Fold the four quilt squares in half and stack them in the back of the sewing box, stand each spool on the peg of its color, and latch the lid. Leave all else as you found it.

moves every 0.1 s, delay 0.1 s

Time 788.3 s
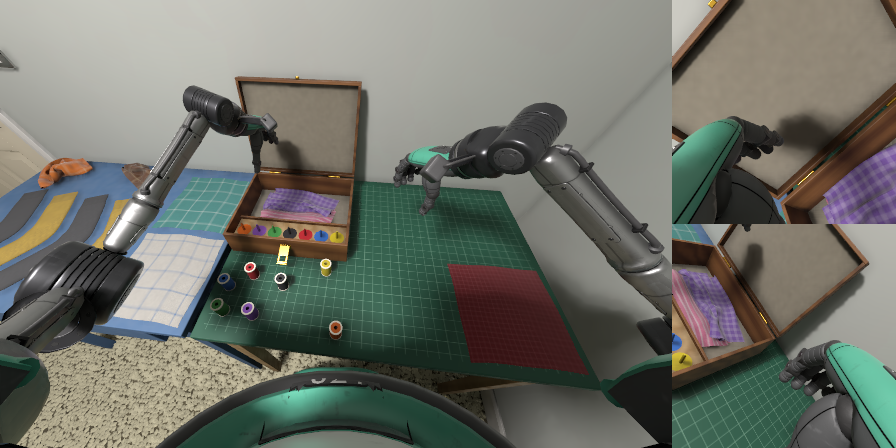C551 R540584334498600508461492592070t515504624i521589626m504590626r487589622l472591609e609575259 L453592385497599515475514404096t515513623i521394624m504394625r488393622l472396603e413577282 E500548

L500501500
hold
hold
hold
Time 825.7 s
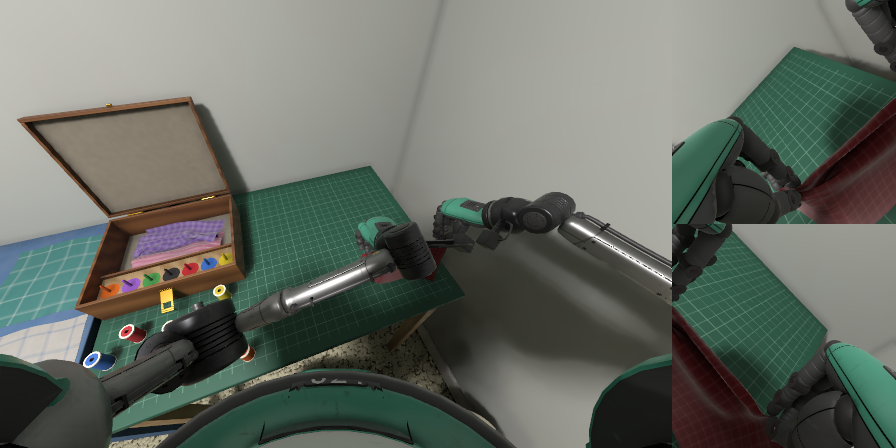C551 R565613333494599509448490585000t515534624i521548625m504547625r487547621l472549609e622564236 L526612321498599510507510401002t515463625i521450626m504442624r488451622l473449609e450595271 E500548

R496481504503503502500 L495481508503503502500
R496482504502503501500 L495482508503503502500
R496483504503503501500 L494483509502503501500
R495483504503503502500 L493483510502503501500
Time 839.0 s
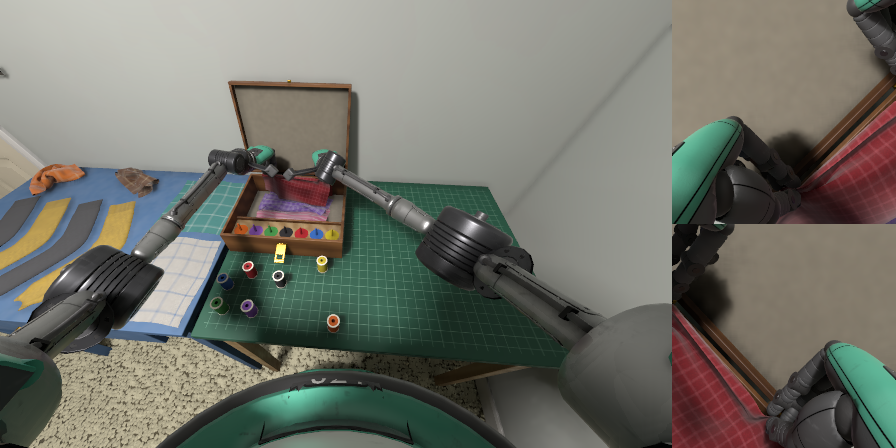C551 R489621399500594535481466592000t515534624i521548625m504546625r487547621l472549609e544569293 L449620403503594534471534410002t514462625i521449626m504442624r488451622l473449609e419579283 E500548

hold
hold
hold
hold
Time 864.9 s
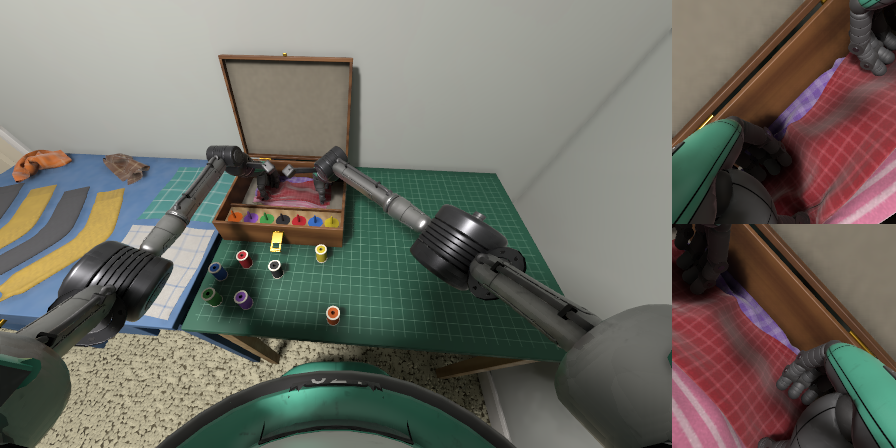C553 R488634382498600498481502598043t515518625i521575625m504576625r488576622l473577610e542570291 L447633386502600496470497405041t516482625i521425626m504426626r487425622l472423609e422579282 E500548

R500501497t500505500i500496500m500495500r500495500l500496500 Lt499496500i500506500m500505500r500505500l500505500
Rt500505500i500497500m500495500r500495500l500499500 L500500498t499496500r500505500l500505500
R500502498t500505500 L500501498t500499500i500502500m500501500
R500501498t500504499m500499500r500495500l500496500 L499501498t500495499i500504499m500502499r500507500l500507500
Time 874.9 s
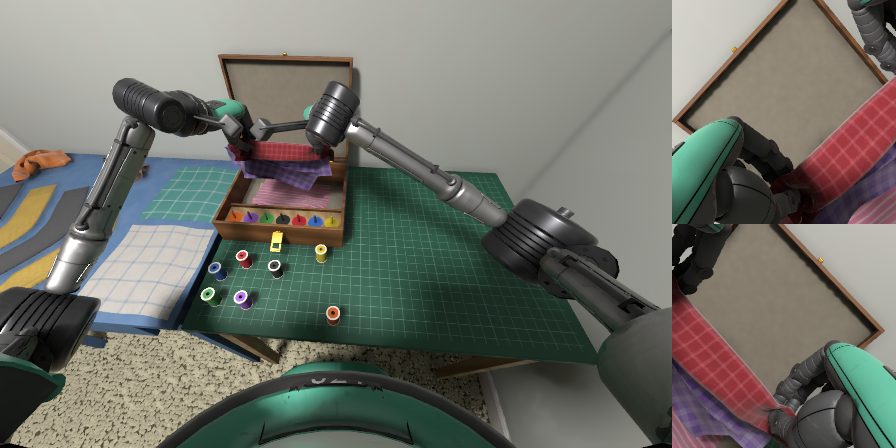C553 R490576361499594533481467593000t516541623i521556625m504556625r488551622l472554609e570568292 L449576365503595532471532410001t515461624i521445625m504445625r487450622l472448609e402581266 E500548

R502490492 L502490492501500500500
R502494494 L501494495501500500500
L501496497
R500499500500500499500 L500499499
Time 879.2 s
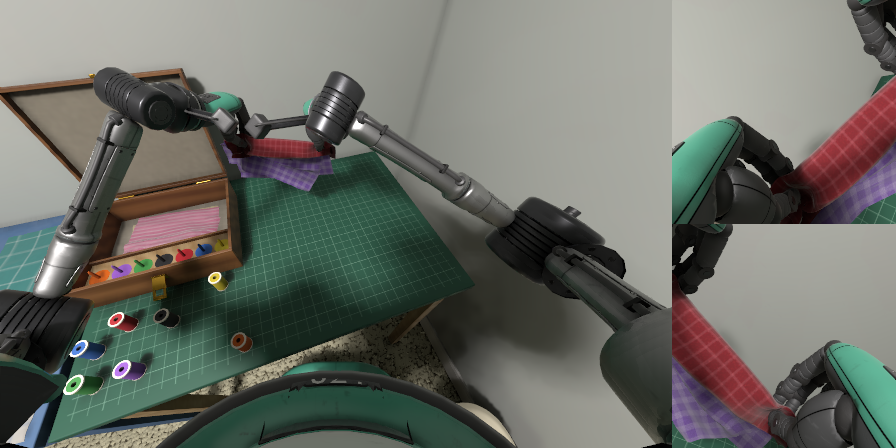C553 R491572358500594535481466592000t516541623i521556625m504556625r488551622l472554609e570568292 L450572362503594534471533410001t515462624i521445625m504445625r487450622l472448609e401581265 E500548

R503502496499498500500 L503502494499498500500
R505503494498497501500 L505503490499498501500
R506504493498497501500 L507504486498497501500
R507506491498496500500 L507506483498495501500
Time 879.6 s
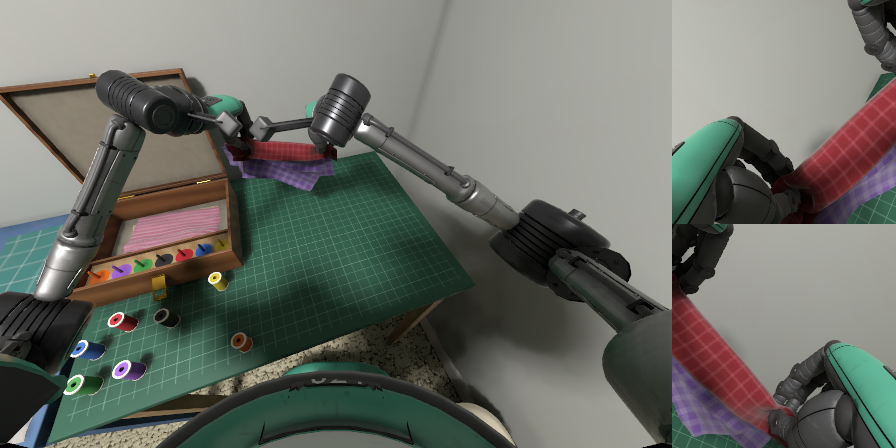C553 R492574357498594533478468592000t516541623i521556625m504556625r488551622l472554609e574569290 L452573359502594533473532409001t515462624i521445625m504445625r487450622l472448609e401582264 E500548

R508507490498495501500 L508507482498495500500
R508507490497495501500 L509508481497495500500
R508508489497494501500 L509508482497495501500
R508508489497494501500 L508508482497495501500
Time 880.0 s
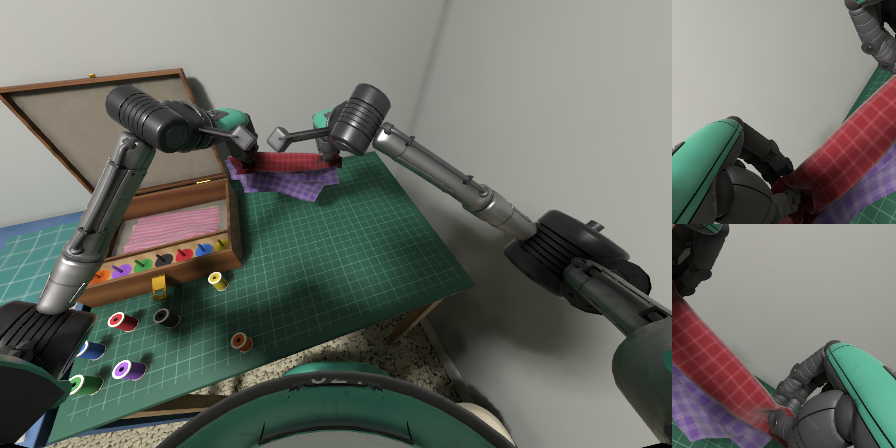C553 R495576353496595530473470592000t516541623i521556625m504556625r488551622l472554609e578571288 L454576352499595530480529407001t515462624i521445625m504445625r487450622l472448609e401584262 E500548

R508509490497495500500 L508508482497495501500
R507509490497495500500 L508509482498495501500
R507509489498495501500 L507510483498495501500
R507510489498495501500 L507510483497495501500
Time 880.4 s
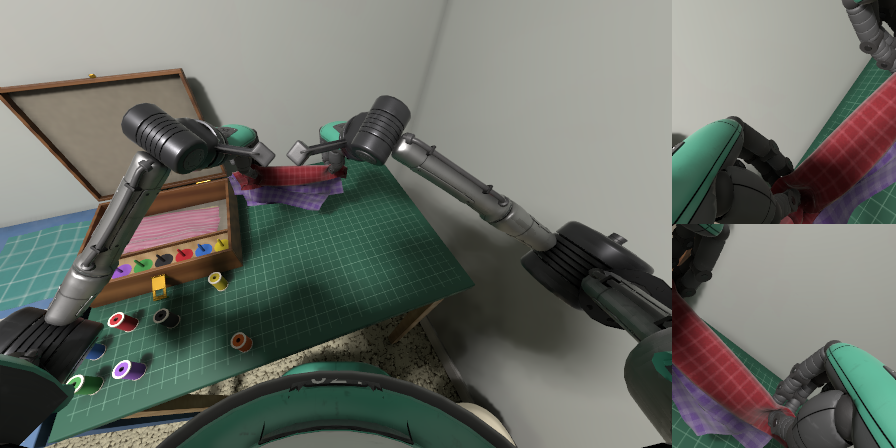C553 R499581347492597525465474590000t516541623i521556625m504556625r488551622l472554609e586573282 L458580343496596526488526404001t515462624i521445625m504445625r487450622l472448609e403587259 E500548

R507510489497495500500 L508510482497495500500
R507510489497496500500 L508510482497496499500
R506510489497497499500 L507510482497497499500
R505510487497496498500 L507511481497497499500
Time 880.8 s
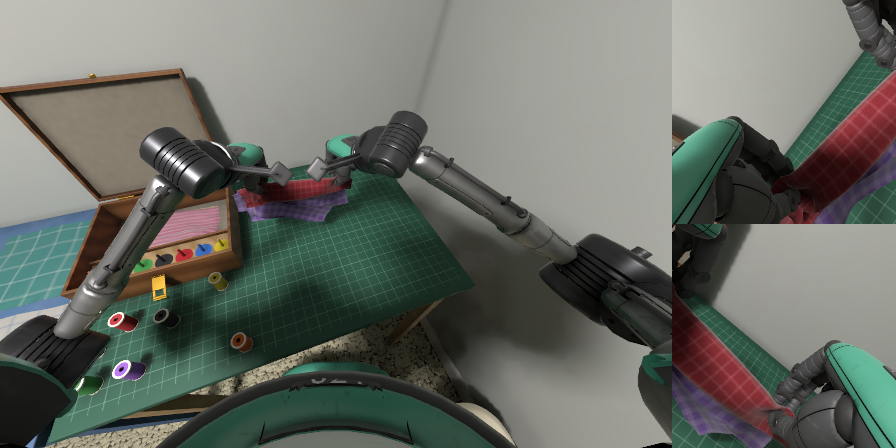C553 R502585342490597521459477588000t516541623i521556625m504556625r488551622l472554609e590574279 L461585335495597522494522403001t515462624i521445625m504445625r487450622l472448609e404589257 E500548

R506510487498496498500 L507511481497496499500
R506511487498497499500 L507511481497496499500
R506512486497497499500 L507511481498497499500
R505512487497496498500 L507512481498497499500
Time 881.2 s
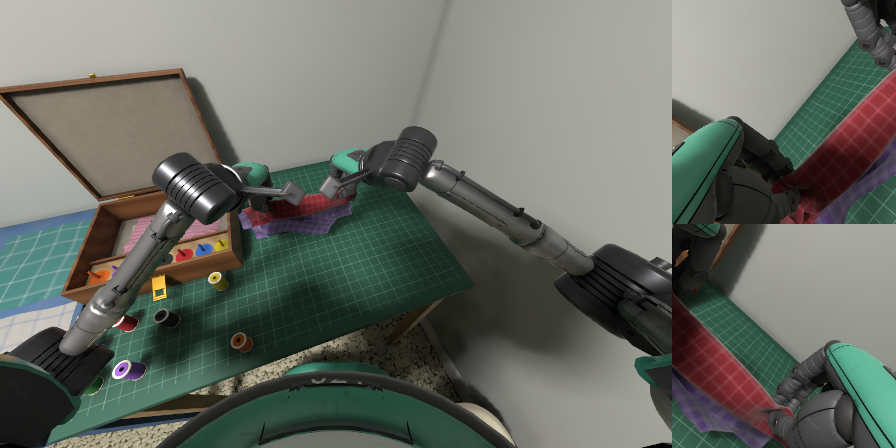C553 R504590336491598517454481587000t516541623i521556625m504556625r488551622l472554609e595575275 L464590327495598518500518402001t515462624i521445625m504445624r487450622l472448609e406592252 E500548

R504513487498496498500 L506513482497497498500
R504514488498497499500 L506513484497497498500
R504514489497497499500e509498493 L506514485497497499500
R504514490497497498500 L505514487497496499500
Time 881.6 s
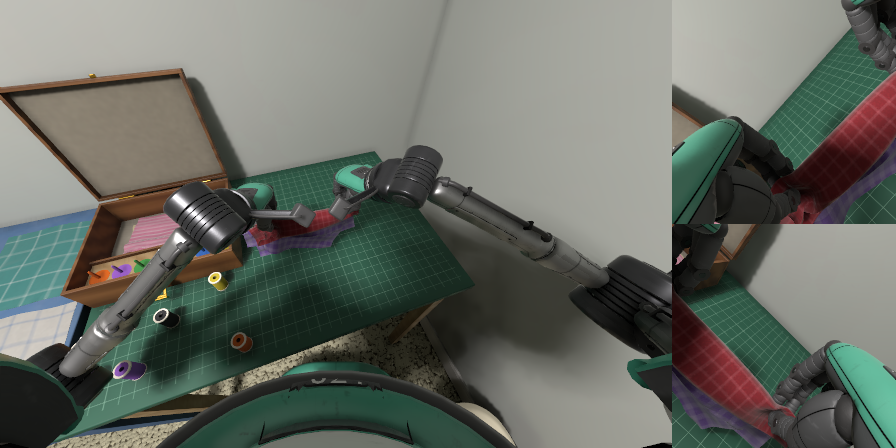C553 R506596331493599513449485585000t516541623i521556625m504556625r488551622l472554609e598575271 L467595319497599514505514401001t515462624i521445625m504445624r487450622l472448609e407594248 E500548

R504514491498497498500 L504515489497496499500
R503516492498497499500 L503517491497498499500
R502517494498498499500 L502518493498499499500
R502520494498499499500 L501520495498499499500
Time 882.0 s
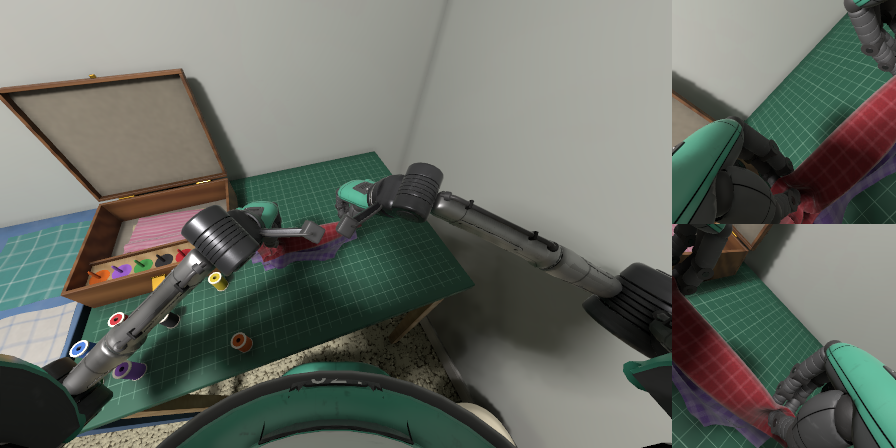C553 R508603327494599509445489583000t516541623i521556625m504556625r488551622l472554609e600575268 L469603314498599510509510401001t515462624i521445625m504445624r487450622l472448609e407596243 E500548

R502522495498500499500 L501521495
R501521497 L502521496499500499500
R500520499498500500500 L501520499498500499500e495498493
R499519502 L499519503e495498496
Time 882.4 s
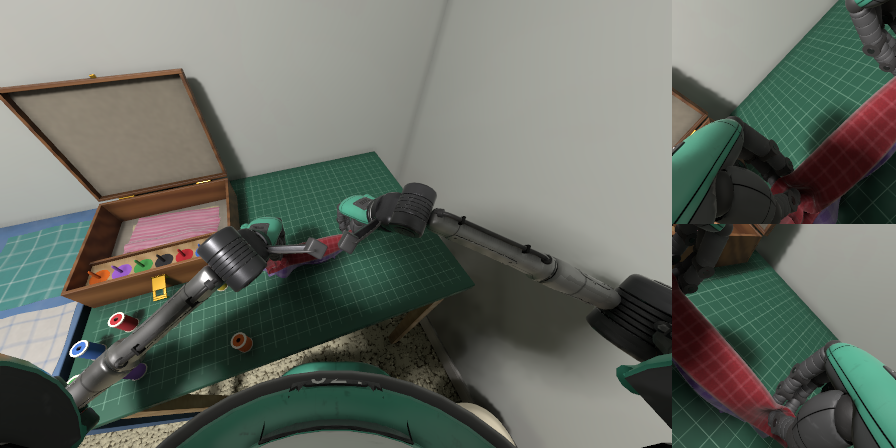C553 R508612325496600507444492583000t516541623i521556625m504556625r488551622l472554609e600578266 L469612312499600508510508401001t515462624i521445625m504445624r487450622l472448609e405595238 E500548

R498518506499500499500 L497518506499500499500
R496517510499500499500 L496517510499500499500
R495515513 L495515514499500500500
R494513515499500500500 L494513515499500500500
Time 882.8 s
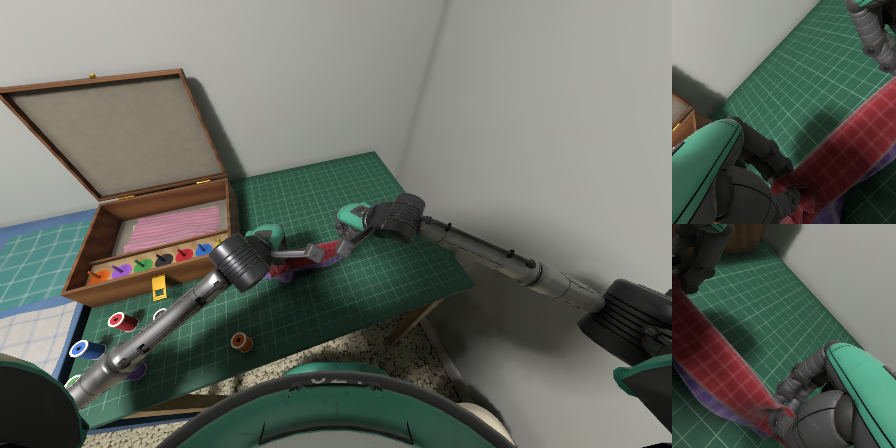C553 R507620327497600504444494583000t516540623i521556625m504556625r488551622l472554609e598579266 L468619315500600506510506401001t515462624i521445625m504445624r487450622l472448609e404595237 E500548

R495511515 L494511515499500499500
R495508512499500500500 L495507512
R497505509 L497504508
R498502504 L498502504500500500500
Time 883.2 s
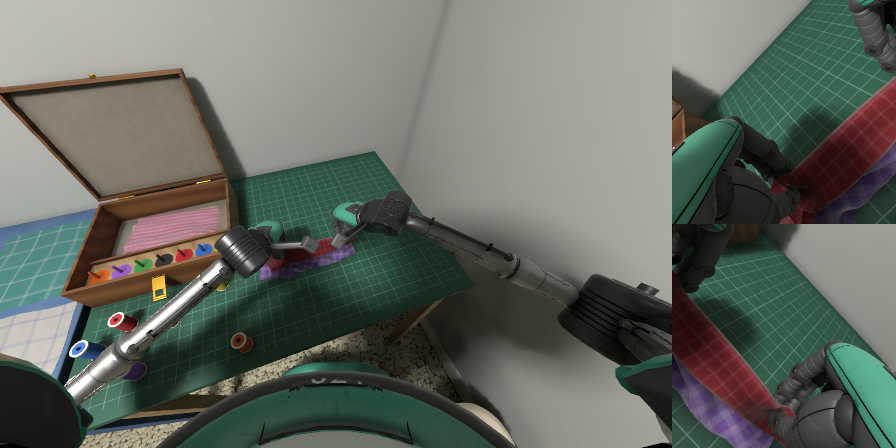C553 R505625334497600502444496583000t516540623i521556625m504556625r488551622l472554609e593581269 L466624321501600504510504401001t515462624i521445625m504445624r487450622l472448609e405595239 E500548

R500500501
L500500500
hold
hold
hold
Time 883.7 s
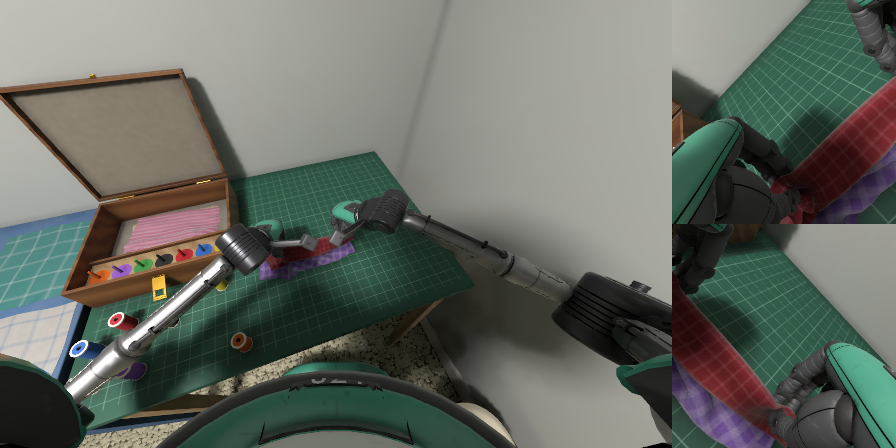C553 R505625335497600503444496583000t516540623i521556625m504556625r488551622l472554609e593581269 L466625322501600504510504401001t515462624i521445625m504445624r487450622l472448609e405595239 E500548

hold
R501500500 L501500500
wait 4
R499500501 L499500502
R499501503 L499501504
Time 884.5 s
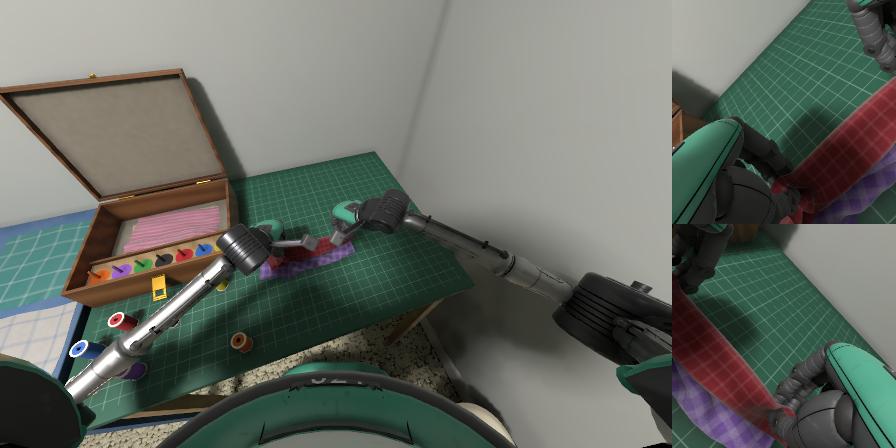C553 R505625335497600503444496583000t516540623i521556625m504556625r488551622l472554609e593581269 L466625322501600504510504401001t515462624i521445625m504445624r487450622l472448609e405595240 E500548

R498503506 L498502506
R497503508500500499500 L497503508
R496504510499500499500 L496504510499500500500
R496504511 L496505510
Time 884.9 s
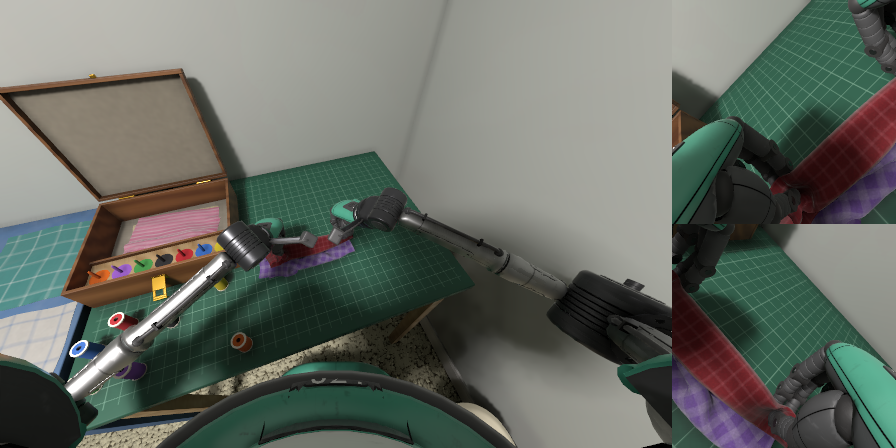C553 R504627338498600502444497583000t516540623i521556625m504556625r488551622l472554609e590582271 L465626325501600504510503401001t515462624i521445625m504445624r487450622l472448609e405595241 E500548

R496505511 L496505511
R496505511 L496504511500500499500
R496504511499500500500 L496504511
R496504511 L496505511499500500500
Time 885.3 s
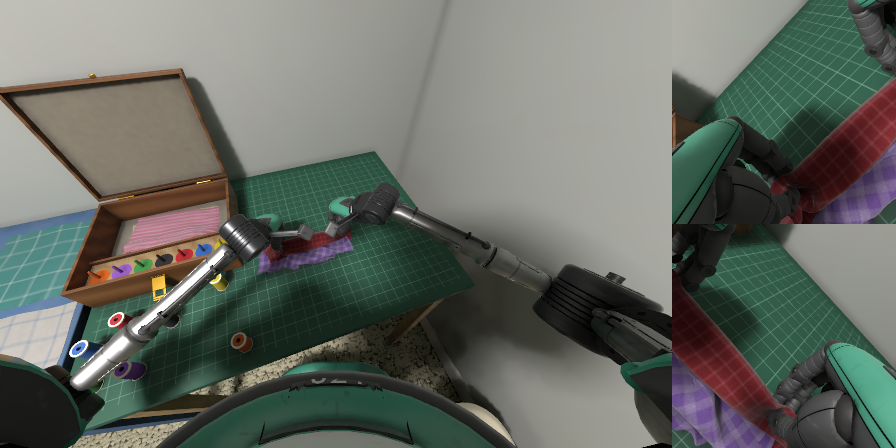C553 R502629342498600501444498583000t516540623i521556625m504556625r488551622l472554609e588582273 L463628329501600503510502401001t515462624i521445625m504445624r487450622l472448609e406595243 E500548

R496505512 L496505511
R496505511 L496504511
R496504510500500500500 L496504510500500499500
R497503508 L497503508
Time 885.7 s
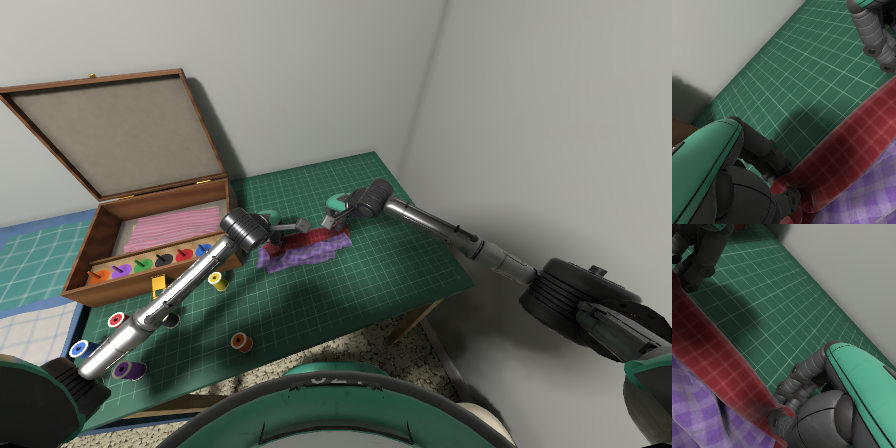C553 R500631347498600500444499583000t516540623i521556625m504556625r488551622l472554609e583582276 L461630335501600501510501401001t515462624i521445625m504445624r487450622l472448609e407595246 E500548

R498502506500501499500 L498502506
R499502505 L498502505
R499501503500500500500
hold
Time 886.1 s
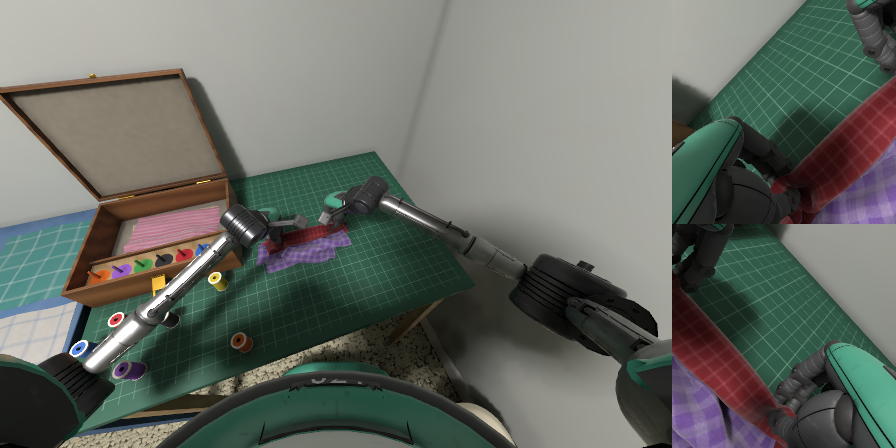C553 R500632350499600500445499583000t516540623i521556625m504556625r488551622l472554609e581582278 L461632338502600501510501401001t515462624i521445625m504445624r487450622l472448609e407595247 E500548

hold
hold
L500500500499500500500t500497499i499501499m499500500r500499500l500499500
Lt500505500i500494500m500493501r500491500l499492501
Lt500513501i500486501m500486501r500484500l499483501
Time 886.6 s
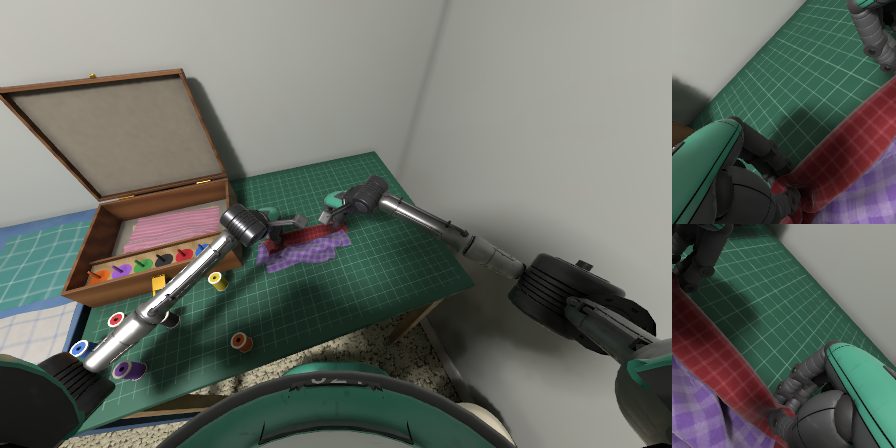C553 R500632350498600500445499583000t516540623i521556625m504556625r488551622l472554609e581582278 L461632338502600501510501401001t515462624i521445625m504445624r487449622l472448609e407595247 E500548

Lt500516501i500485501m500486500r500480500l501481500
L500499499m500490500r501487500
hold
hold
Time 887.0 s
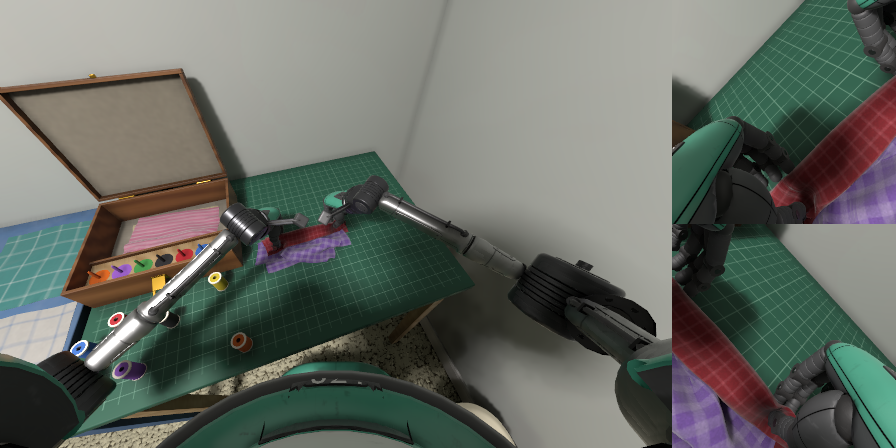C553 R500632350498600500445499583000t516540623i521556625m504556625r488551622l472554609e581582278 L461632337502600501510500400032t515477624i521430626m504430625r487429622l473427610e407595247 E500548

L500500500
hold
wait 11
L500498500
L500495500
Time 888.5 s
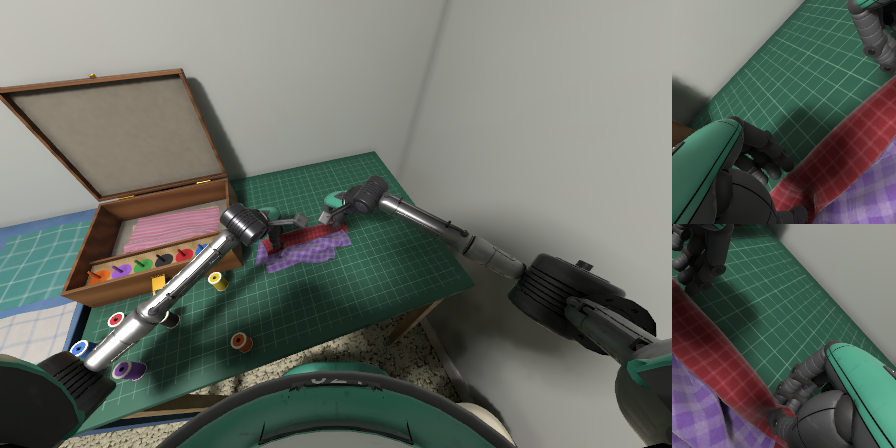C553 R500632350498600500445499583000t516540623i521556625m504556625r488551622l472554609e581582278 L461631337502600500510500401034t515478624i521429626m504429625r488428622l473427609e407595247 E500548

L500492500
R500499501 L500490500
R501499502 L500488500
R501498502499500500500 L500487500
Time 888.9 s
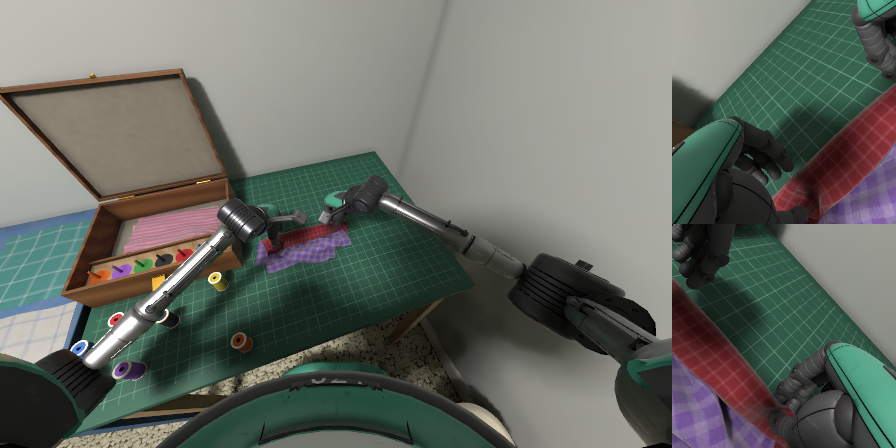C553 R500632351498600500445499583000t516540623i521556625m504556625r488551622l472554609e581582278 L461628337502600501510500401034t515478624i521429626m504429625r488428622l473427609e407595248 E500548

R502498503 L500487500
R502498503 L500487500e497497505
R503497503e503496503 L501488499e497497505
R504496504 L501489498
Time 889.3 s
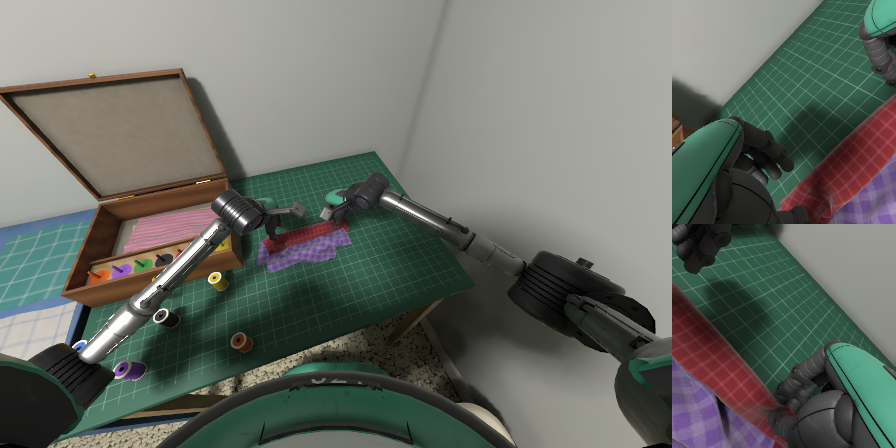C553 R500632352498600499444500583000t516540623i521556625m504556625r488551622l472554609e580581278 L461622337502600501510501401034t515478624i521429626m504429625r488428622l473427609e407594249 E500548

R506495506 L501489498
R508496506 L501489497
R510495507 L502490496500500501500
R510493508 L502491495
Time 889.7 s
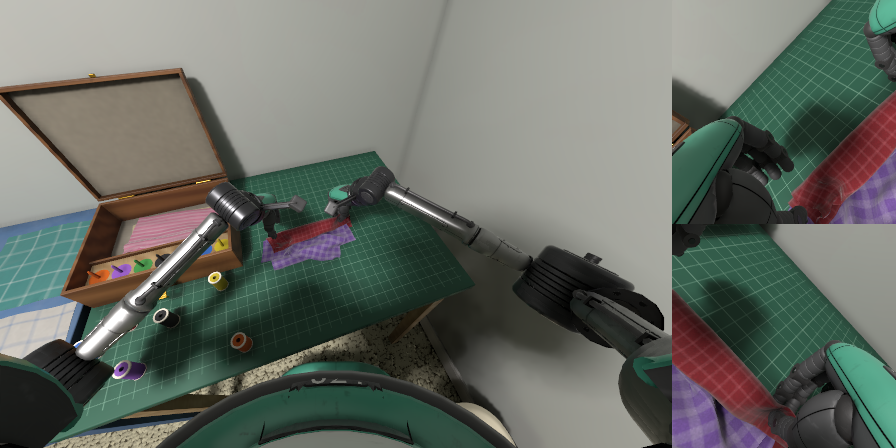C553 R504629354498600499445500583000t516540623i521556625m504556625r488551622l472554609e582579279 L461617336501600501510501401034t515478624i521429626m504429625r488428622l473427609e406593251 E500548

R510493509 L502492495
R509494508 L502493496
R507495506 L501495497
R506497504 L501497497
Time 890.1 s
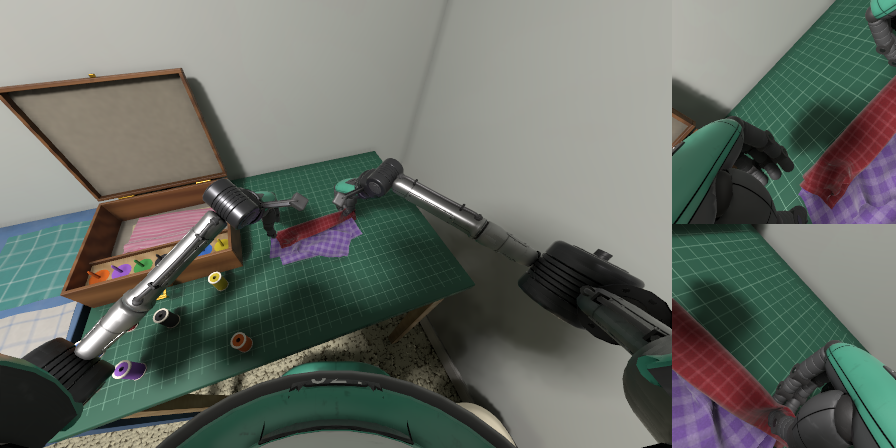C553 R507627358498600499445500583000t516540623i521556625m504556625r488551622l472554609e583578280 L462614334501600501510501401034t515478624i521429626m504429625r488428622l473427609e406593251 E500548

R503498502
hold
hold
hold
R500500500 L502501498
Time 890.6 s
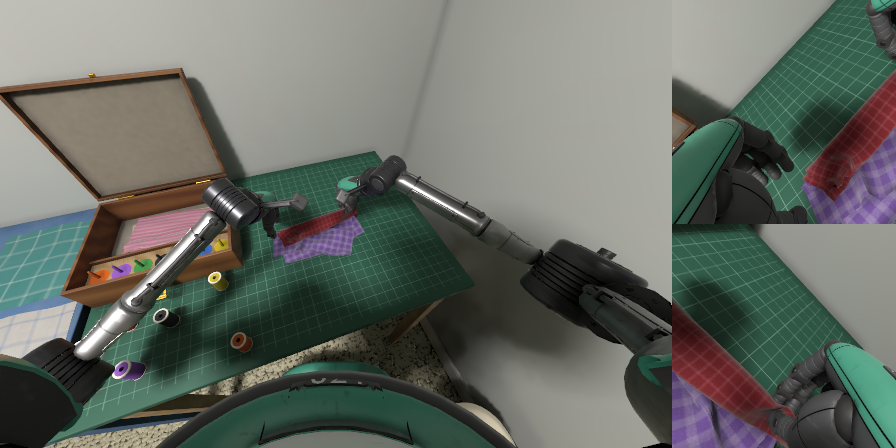C553 R509626358498600499445500583000t516540623i521556625m504556625r488551622l472554609e584577280 L462614334501600501510501401034t515478624i521429626m504429625r488428622l473427609e406593251 E500548

L504502496
L506504494499500499500
L507506492
L508508491499500499500
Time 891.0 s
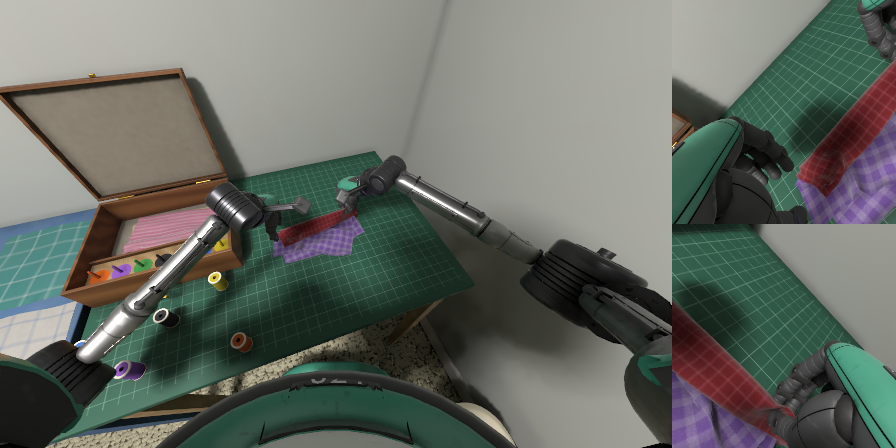C553 R509626358498600499445500583000t516540623i521556625m504556625r488551622l472554609e584577280 L464616332502600500510500401034t515478624i521429626m504429625r488428622l473427609e407593250 E500548

L510509491
L510511491498500500500
L510511492
L509511493498500499500
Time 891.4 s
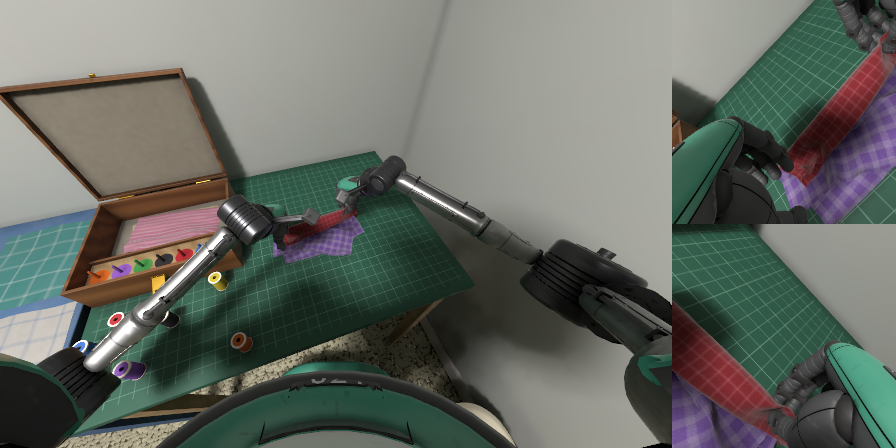C553 R508626358498600499445500583000t516540623i521556625m504556625r488551622l472554609e584577280 L468620327502600498510497401034t515478624i521429626m504429625r488428622l473427609e409595248 E500548

L509512493
L508513494498500499500
L508513495
L508513496499500499500
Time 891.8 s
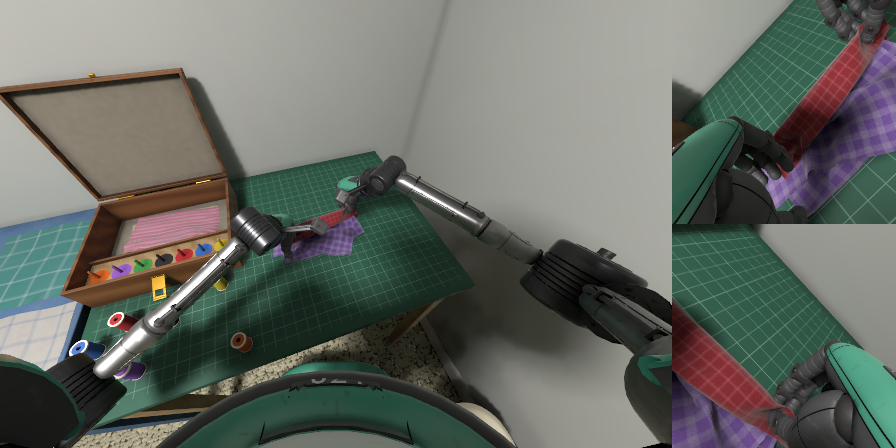C553 R508626358498600499445500583000t516540623i521556625m504556625r488551622l472554609e584577280 L472626325504600495510495401034t515478624i521429626m504429625r488428622l473427609e411597246 E500548

L508514496499500499500
L507513497499500500500
L506512498499500500500
L505509499
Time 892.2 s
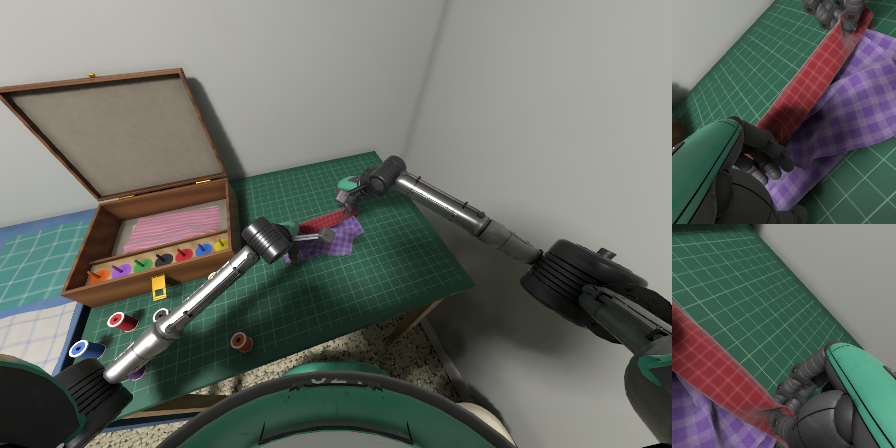C553 R508626358498600499445500583000t516540623i521556625m504556625r488551622l472554609e584577280 L475632323504600493510493401034t515478624i521429626m504429625r488428622l473427609e413598245 E500548

L503506499499500500500
L501503500
hold
hold
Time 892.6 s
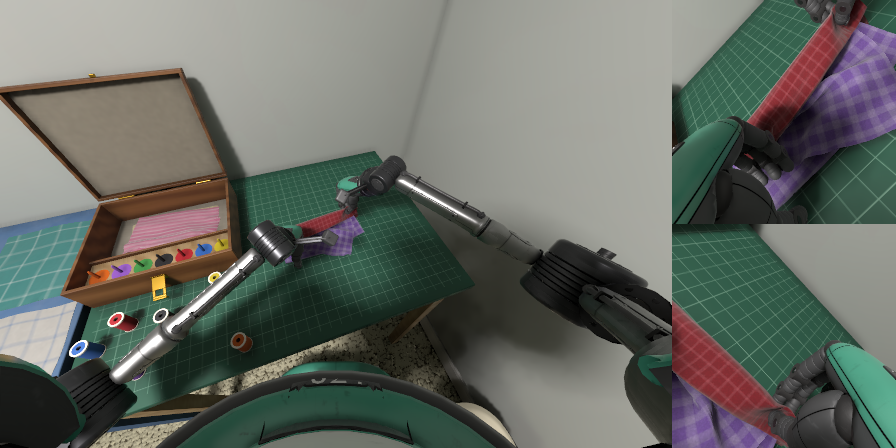C553 R509626358498600499445500583000t516540623i521556625m504556625r488551622l472554609e584577280 L476634323504600493510492401034t515478624i521429626m504429625r488428622l473427609e414599245 E500548

hold
L500501499
L500502499
L500502500
L500502500
L501502500
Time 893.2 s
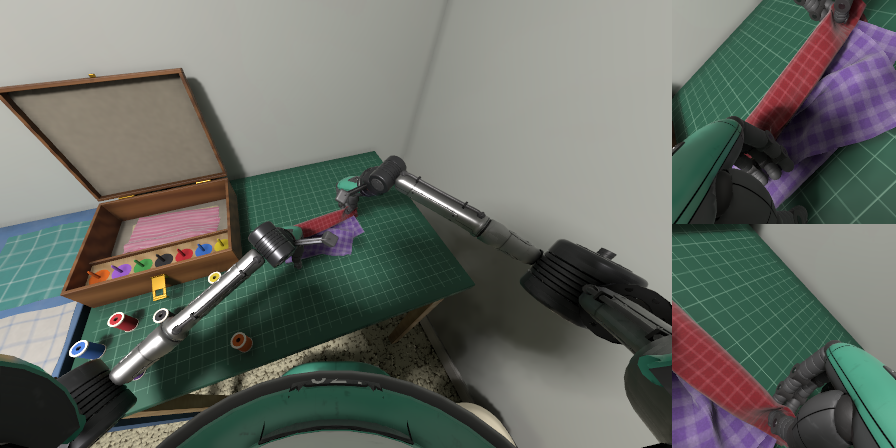C553 R509626358498600499445500583000t516540623i521556625m504556625r488551622l472554609e584577280 L476634323504600493510492401034t515478624i521429626m504429625r488428622l473427609e414599245 E500548

L500503499
L500503499
L500503500
L500503500
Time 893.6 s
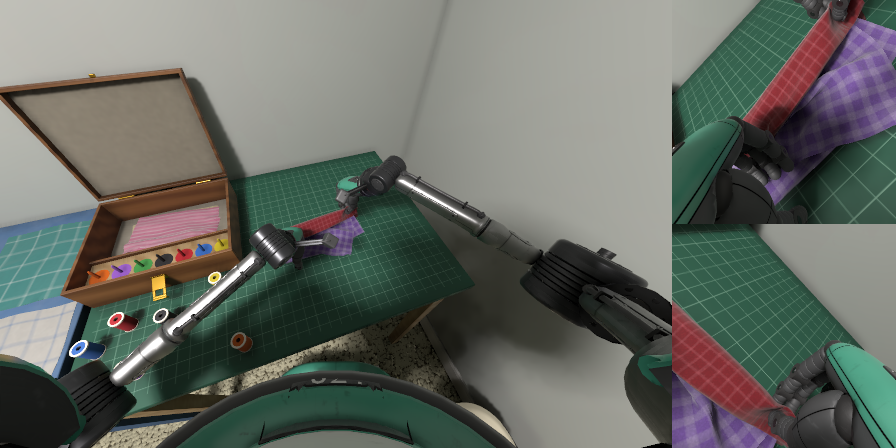C553 R509626359498600499445500583000t516540623i521556625m504556625r488551622l472554609e584577280 L476635323504600493510493401033t515478624i521430625m504429625r488428622l473427609e414599244 E500548

Li500499500
L500503499
hold
Li500498500
Lm500499501
hold
hold
Lm500498501
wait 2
R501500501t500502500
R502499502t500501500i500498499 Li500498501
R503499503l500499500
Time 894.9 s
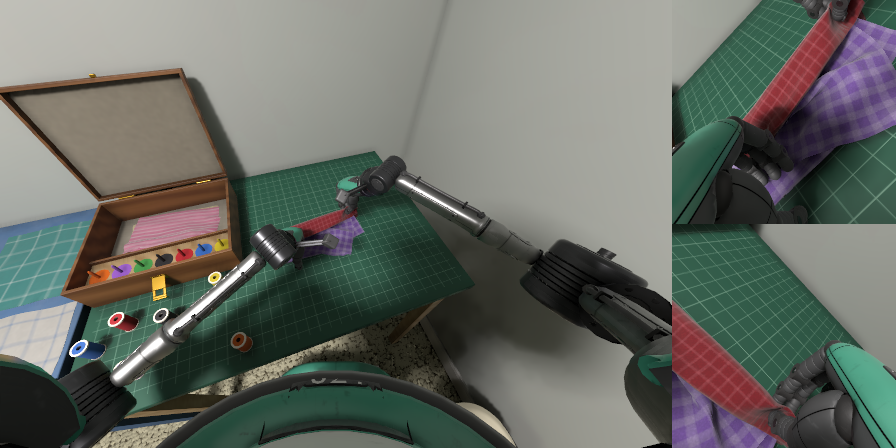C553 R509627359498600499445500583000t516540623i521555625m504556625r488551622l472554609e584577280 L476635323504600493510493401034t515478624i521429625m504429625r488428622l473427609e414599244 E500548

R503499504
R504499505i500498500
R504498506
R505498506t500501500 Li500497500
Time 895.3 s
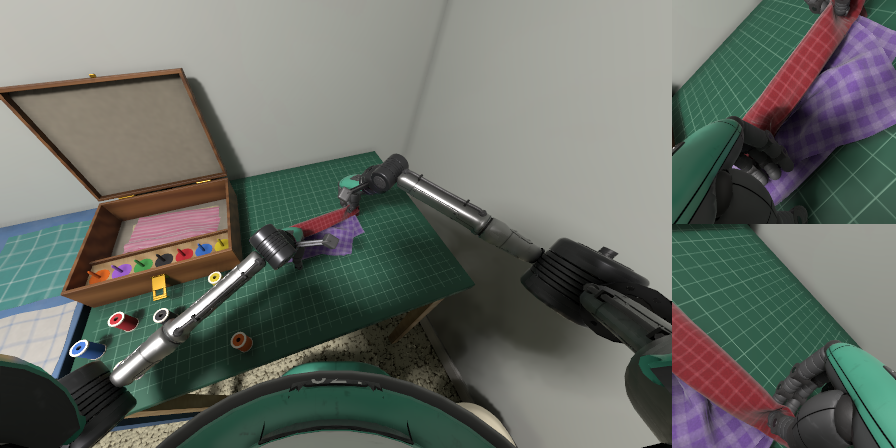C553 R510626360498600499444500583000t516540623i521555625m504556625r488551622l472553609e584576281 L477635323504600494510493401034t515478624i521429626m504429625r488428622l473427609e414599244 E500548

R505499505
R505499505r500499500
R504499506
R504499506
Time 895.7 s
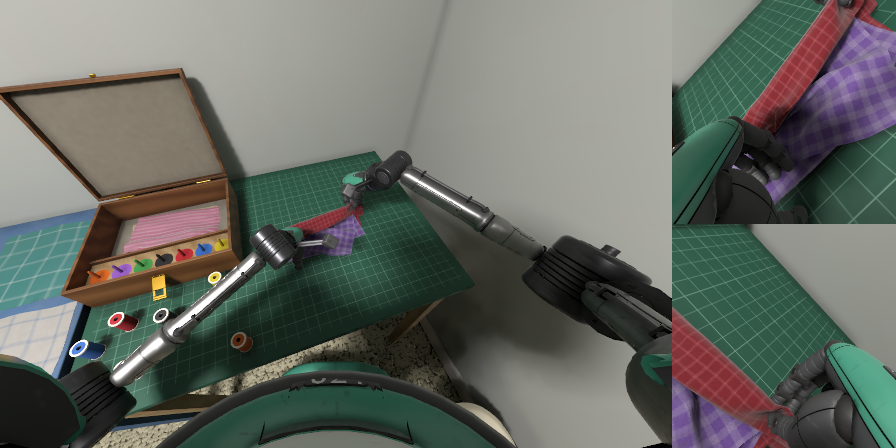C553 R512625363498600499445500583001t516540624i521555625m504555625r488551622l472553609e584575281 L476635323504600493510493401034t515478624i521429625m504429625r488428622l473427609e414599244 E500548

R505499505l501499500 Lm501498502
R505498505
R505498506501500500500
R505499506
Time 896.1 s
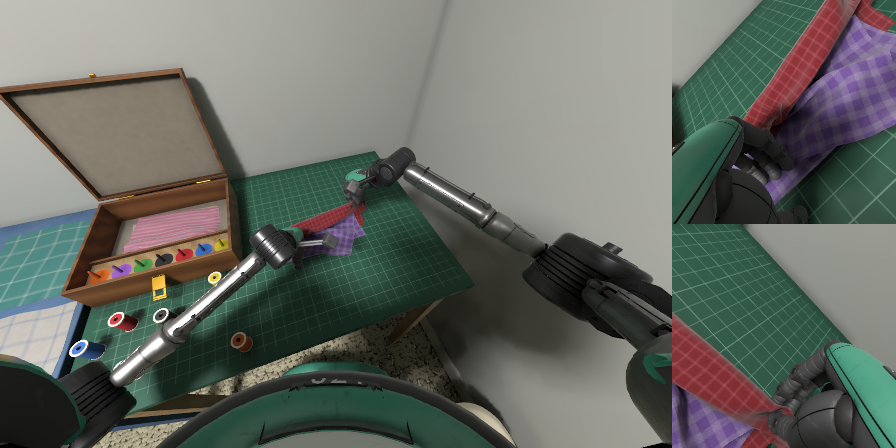C553 R514625365498600499445500583001t516540624i521555625m504555625r488550622l473552610e584575282 L476635323504600494510493401035t515478624i521428625m504429625r488428622l473427609e414599244 E500548

R505499506 Lm500497501
R505499506 Li500499500
R505499505
R505499505 Li500500501
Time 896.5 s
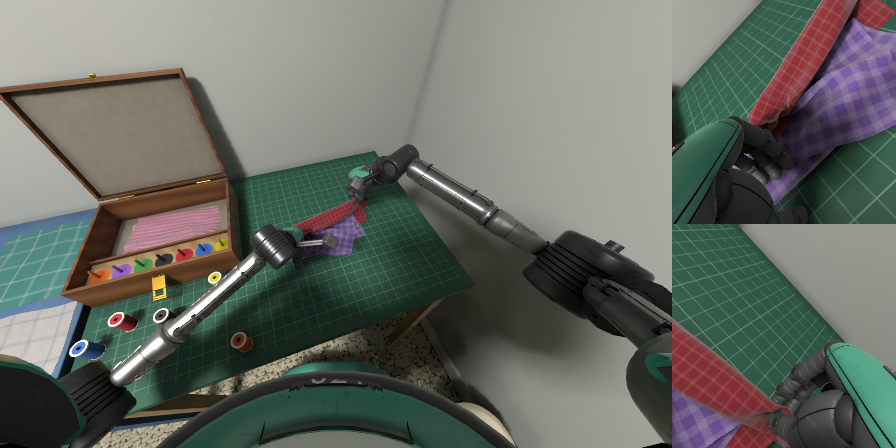C553 R517624367498600500444499583001t516540624i521555625m504555625r488550622l473552609e584574282 L476635323504600494510493401035t515478624i521427625m504429625r488428622l473427609e414599244 E500548

R505498506
R504498506 Lm499497501
R504499506
R504499505 Li501500500
